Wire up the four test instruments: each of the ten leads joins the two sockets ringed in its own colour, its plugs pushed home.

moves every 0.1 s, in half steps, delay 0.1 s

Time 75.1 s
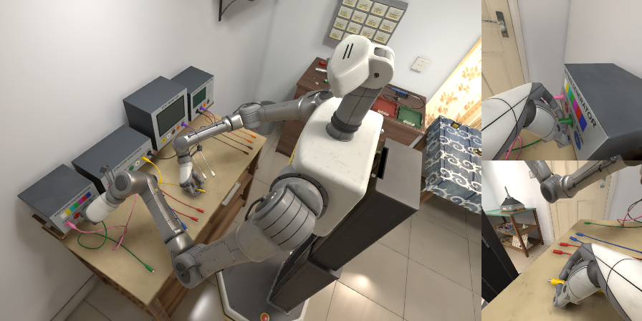C550 R485747408561578483471502404000t518539622i519563624m507547580r489544571e536676464 L390717359448579533543491590001t518461622i519436623m507452568r489453561e491701311

R503488500t500506498i501494497m500500497r500500498 L504492498t500503499i500496499
R501476501500506500500t501511496i502490494r500500497 L510482496500502500500
R497456509503528503500t501511496m500500496r500500497 L526462484500516500500t499503500i499500500m500501504r500501503e503502465
R493438519506554503500t500508497i501493496m500500497r500500497 L542448471501532499500i499501501m500502507r500501505e511504430
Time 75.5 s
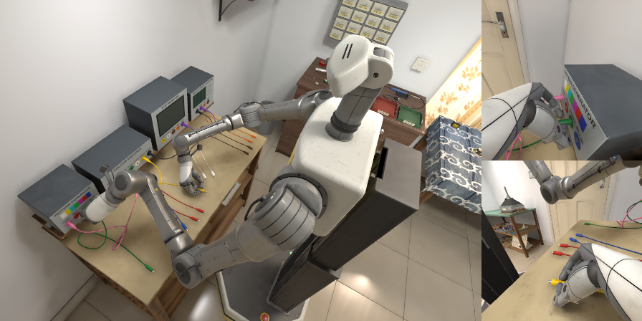C550 R484744408560578481468502405000t518540622i519561623m507547577r489544569e539675469 L391715359449579534545491589005t517463622i519433622m507452568r489453561e492702308

R492432526509576503500t500507498i500494497m500500497r500500497 L554452458503556494500m500502508r500501506e520498392
R489436529511586503500t500508498i501492497m500500497r500500497 L558466453503576489500i500500501m500500507r500501505e521486365
R487446529513588501500t501509497i502491496m500500497r500501497e598492563 L555482451501588484500m500500503r500502505e512464348
R486454526511584500500t501510496i502490495m500500497r500501497e587506539 L550492454498594482500m500500502r500502504
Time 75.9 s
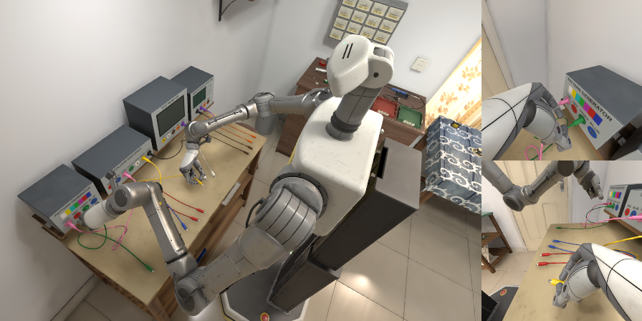C550 R481731413542581460424508436000t518540623i519561624m507547573r489544565e559672486 L403707351472581552578487562005t517465622i518433624m507454577r489455568e496699281

R485460524510582498500t501512495i502489494m500500497r500501497e577522515 L547498456497594483500m499500502
R485464524510582496500t501511495m500500497r500501497e569542491 L546502461495596485500
R484466529508588494500t501512495i502488494m500501497e561564467 L544508462494596486500m500499502e471410406
R481466532507596496500t501512495r500501499 L543512464494596492500
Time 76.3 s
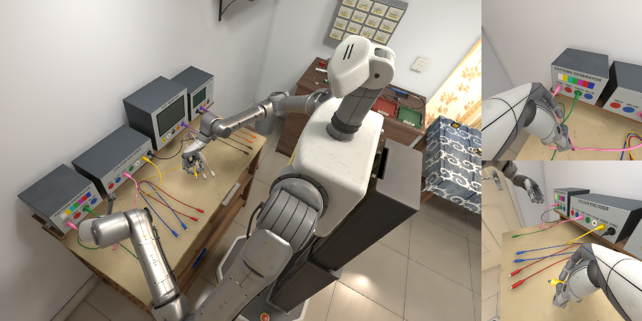C550 R477723418517584449401514490000t518540622i519561624m507547570r489545561e574679486 L415707343519584552597478501006t517465622i518433624m506454579r489457571e493682256

R480468536504602496500t501512495 L540516467498594496500
R477470536501606499500t501512495 L539518468501592499500
R475474537500608503500t501512495 L539524468506592500500e465462497
R474478539500608506500t501512495r500501500 L539526468510592501500e466482515
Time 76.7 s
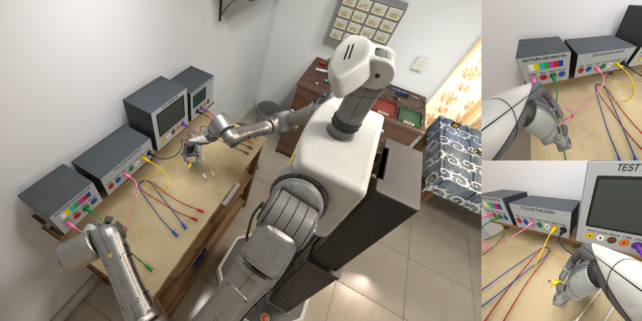C550 R471717424486585449415516550000t518540622i519561624m507548568r489546560e578692474 L423711336546584530581475447006t517465622i518433624m507453580r489457571e488672249

R473482537500606508500t501512495 L540530469514592500500e465494528
R470486537503608511500t501512495 L539534471518592498500
R464492538506606511500t501512495e417522385 L538542472520590494500
R458496538509604508500t501512495e400500396 L536548474518588490500
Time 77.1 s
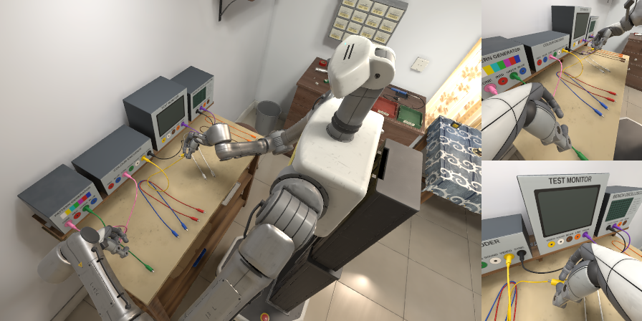C550 R464713433451583474473514595000t518540622i519561624m507548568r489547560e571704450 L432718328556582503531483406006t517465622i518433624m507453580r489457571e481669253

R451502539510600507500t501512495e389480405 L536556477515588487500
R447506538509590505500t501512495e388464418 L533562479512586487500e444500579
R447512538506558503500t501512495e408458457 L528566485508574488500e444488573
R451514534503528500500t501512495e435462493 L520560491504556493500e452486565
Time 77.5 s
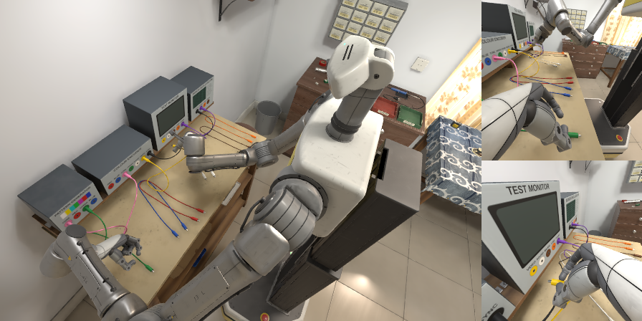C550 R453714444443580517540509591000t518540622i519561624m507548568r489547560e551701431 L439730322557579477469495405006t517465622i518433624m507453580r489457571e472671266

R469512526t501512495e462476505 L511540497500530497500e470490543
R486504512t501512495e480488503 L504518498e482492522
R497500503t501511496i502490495
Rt500507498i501493497m500500499 L504500498501500501500
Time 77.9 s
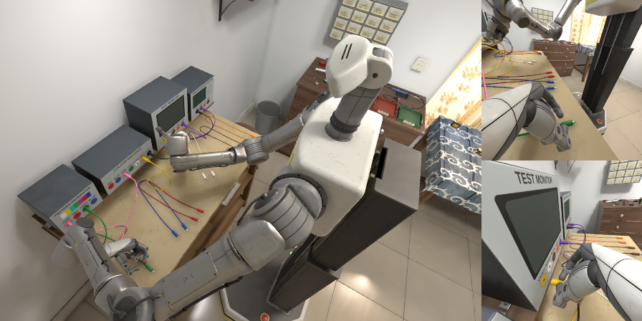C550 R445716449445580525551508585000t518540622i519561624m507548568r489547560e542696430 L441739320552577464445498416006t517465622i518433624m507453580r489457571e465669274

Rt500506498i501494497
Rt500505498m500500501 L501498501
Rt500506498m500500501r500499500
Rt500506498
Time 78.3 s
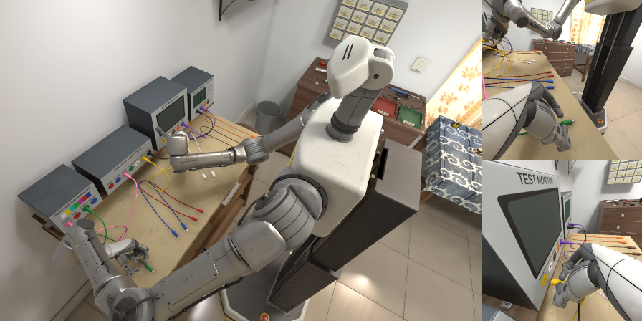C550 R445717449445580525551508586000t518540623i519561624m507548568r489547560e542696431 L441739320552578465445498416006t517465622i518433624m507453580r489457571e465669274

Rt500506498
R504498501t500506498 L503498503
Rt500506498
Rt500506498
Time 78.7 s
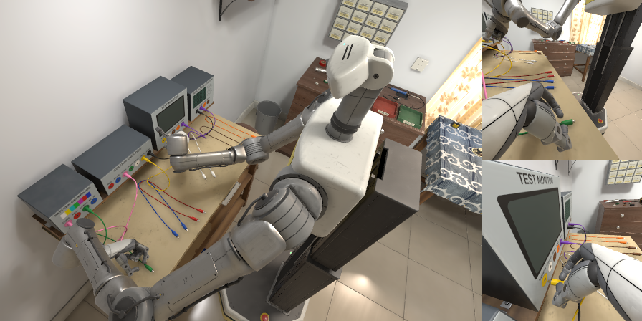C550 R445717449445580525551508586000t518540623i519561624m507548568r489546560e542696431 L441739320552578465445498416006t517465622i518433624m507453580r489457571e465669274

Rt500506497
Rt500506497
R500496500t500506498
R497494503t500506498
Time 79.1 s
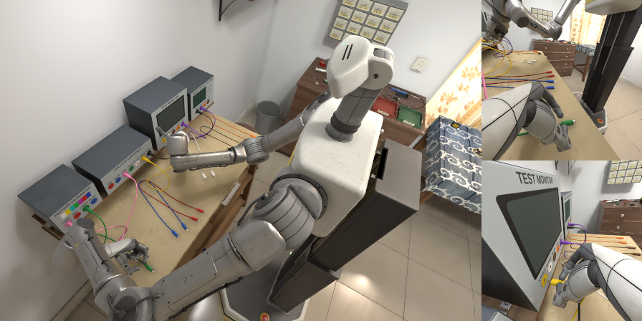C550 R445717449445580525551508586000t518540622i519561624m507548568r489546560e542696431 L441739320552578465445498416006t517465622i518433624m507453580r489457571e465669274

R493494504t500506498
R493496507t500506498
R494498506t500506498
R496498504t500506498
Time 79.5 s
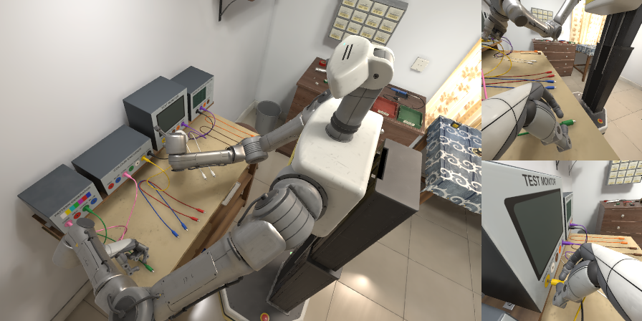C550 R444716450445580525551508586000t518540622i519561624m507548568r489546560e540695431 L441739320552578465445498416006t517465622i518433624m507453580r489457571e465669274

Rt500506498
Rt500507497i501493497
R500498503t500506498i501495498
Rt500506498
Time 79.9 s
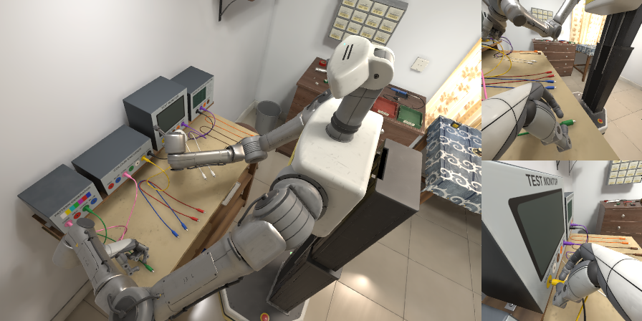C550 R443716450445580525551508586000t518540623i519561624m507548568r489546560e540695431 L441739320552578465445498416006t517465622i518433624m507453580r489457571e465669274

R501498501t500507497i501493497
Rt500512495i501489494m500500501r500500501 L504498501
R500500503t501519492i503482490 L507502501
R497500503t501520491i504481489 L511506503
